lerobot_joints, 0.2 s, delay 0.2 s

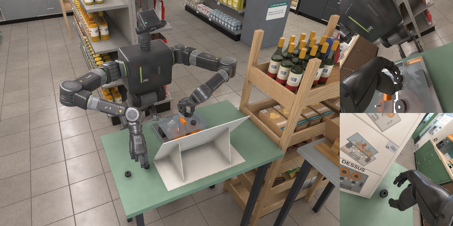R joints 111 51 -115 107 59 -66 80, 543 -259 68, 0 0 -100, 97 -25 0, 44, tips 15 17 124, 24 77 125, 6 77 125, -10 40 66, -21 39 59. L joints 97 27 -91 91 130 -95 -97, 379 73 101, 0 -1 -100, 95 30 0, 23, tips 15 -27 124, 24 -66 126, 6 -65 126, -10 -43 57, -22 -41 52. Torso joints 259. Base. Camera 1319 -509 992, -70 35 -63, 46 89 -1
{"right_j1.pos": 111.0, "right_j2.pos": 51.4, "right_j3.pos": -114.5, "right_j4.pos": 107.3, "right_j5.pos": 59.3, "right_j6.pos": -65.7, "right_j7.pos": 80.2, "right_grip.pos": 46, "right_thumb_x.pos": 15.2, "right_thumb_y.pos": 17.2, "right_thumb_z.pos": 124.4, "right_index_x.pos": 24.1, "right_index_y.pos": 76.5, "right_index_z.pos": 125.0, "right_middle_x.pos": 6.0, "right_middle_y.pos": 76.8, "right_middle_z.pos": 124.9, "right_ring_x.pos": -9.7, "right_ring_y.pos": 39.9, "right_ring_z.pos": 66.2, "right_little_x.pos": -21.1, "right_little_y.pos": 39.3, "right_little_z.pos": 59.2, "left_j1.pos": 97.1, "left_j2.pos": 27.3, "left_j3.pos": -90.8, "left_j4.pos": 91.1, "left_j5.pos": 129.7, "left_j6.pos": -95.3, "left_j7.pos": -96.8, "left_grip.pos": 24, "left_thumb_x.pos": 15.2, "left_thumb_y.pos": -27.2, "left_thumb_z.pos": 124.2, "left_index_x.pos": 24.0, "left_index_y.pos": -65.7, "left_index_z.pos": 125.8, "left_middle_x.pos": 6.1, "left_middle_y.pos": -65.1, "left_middle_z.pos": 125.6, "left_ring_x.pos": -9.9, "left_ring_y.pos": -43.0, "left_ring_z.pos": 56.9, "left_little_x.pos": -21.6, "left_little_y.pos": -41.4, "left_little_z.pos": 51.5, "t1.pos": 258.8, "forward.pos": 0.0, "left.pos": 0.0, "turn_left.pos": 0.0}

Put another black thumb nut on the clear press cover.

{"right_j1.pos": 110.9, "right_j2.pos": 51.3, "right_j3.pos": -114.6, "right_j4.pos": 107.3, "right_j5.pos": 59.2, "right_j6.pos": -65.7, "right_j7.pos": 80.3, "right_grip.pos": 46, "right_thumb_x.pos": 15.3, "right_thumb_y.pos": 17.4, "right_thumb_z.pos": 124.4, "right_index_x.pos": 24.1, "right_index_y.pos": 76.1, "right_index_z.pos": 124.9, "right_middle_x.pos": 6.0, "right_middle_y.pos": 76.3, "right_middle_z.pos": 124.9, "right_ring_x.pos": -9.7, "right_ring_y.pos": 39.9, "right_ring_z.pos": 66.3, "right_little_x.pos": -21.7, "right_little_y.pos": 39.3, "right_little_z.pos": 58.4, "left_j1.pos": 97.8, "left_j2.pos": 31.7, "left_j3.pos": -91.4, "left_j4.pos": 94.8, "left_j5.pos": 130.1, "left_j6.pos": -87.1, "left_j7.pos": -86.0, "left_grip.pos": 31, "left_thumb_x.pos": 15.2, "left_thumb_y.pos": -23.6, "left_thumb_z.pos": 124.4, "left_index_x.pos": 23.9, "left_index_y.pos": -69.2, "left_index_z.pos": 126.0, "left_middle_x.pos": 6.0, "left_middle_y.pos": -67.7, "left_middle_z.pos": 125.7, "left_ring_x.pos": -10.4, "left_ring_y.pos": -42.5, "left_ring_z.pos": 56.5, "left_little_x.pos": -21.2, "left_little_y.pos": -41.4, "left_little_z.pos": 51.6, "t1.pos": 259.6, "forward.pos": 0.1, "left.pos": 0.0, "turn_left.pos": 0.0}
